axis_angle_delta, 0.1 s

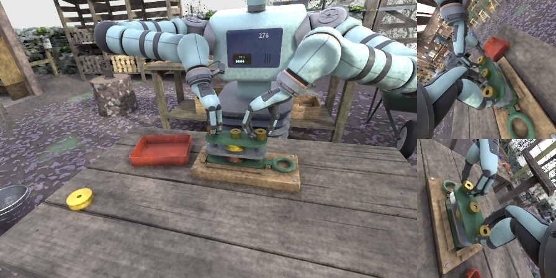R 466 -60 124, 0 -1 -100, 83 55 -1, 20, tips 14 24 104, 18 56 105, 3 57 105. L 466 60 124, 0 1 -100, -21 98 1, 20, tips 13 -25 104, 18 -57 105, 3 -57 104. Base. Camera 932 79 377, -82 -27 -50, -28 96 -7

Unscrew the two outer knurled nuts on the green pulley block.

right position: 0.1 0.0 0.0; rotation: 0.01 0.00 1.00 27.8; gripper: 0.4; thumb: 0.1 2.1 -0.7; index: -0.1 -1.6 -0.5; middle: 0.1 -0.8 -0.3
left position: 0.0 -0.1 0.1; rotation: 0.00 0.00 1.00 27.5; gripper: 0.5; thumb: 0.3 -2.3 -0.9; index: -0.1 1.6 -0.5; middle: 0.0 0.8 -0.2
base: 0.0 0.0 0.0
